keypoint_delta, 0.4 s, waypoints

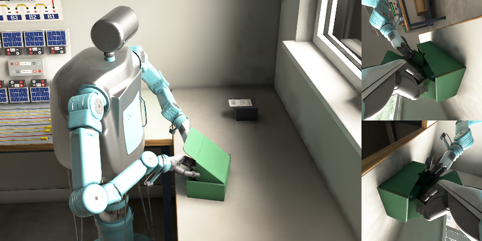R 44 988 1373, 86 49 -18, 24 -8 97, 0, tips 14 43 121, 17 54 123, 4 55 123. L 83 988 1559, 85 49 -18, 16 7 98, 0, tips 15 -41 122, 20 -55 124, 4 -55 125. Base. Camera 1898, -1 48 88, 100 2 0

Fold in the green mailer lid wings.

R501500500499501499499501499t506521490i503485493m500495498 L500501500501500504500500495t499504500i498496500m500496500 B500500500
